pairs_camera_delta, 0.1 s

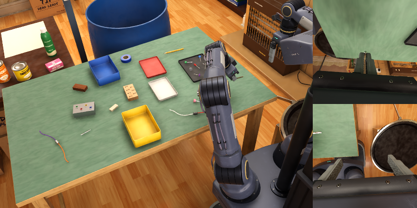R 556 -218 1369, 9 72 69, 89 -36 27, 110. L 353 -122 1423, 51 42 75, -44 -62 65, 5. Base. Camera 1017, -9 -72 -69

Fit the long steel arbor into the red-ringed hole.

R: position x=+0 y=+0 z=+0 rotation rx=+0.1 ry=+0.0 rz=+0.0 | L: position x=-59 y=-4 z=-13 rotation rx=-1.9 ry=-3.5 rz=+6.0 grip=-4 | base forward=+0 left=+0 turn_left=+0.0
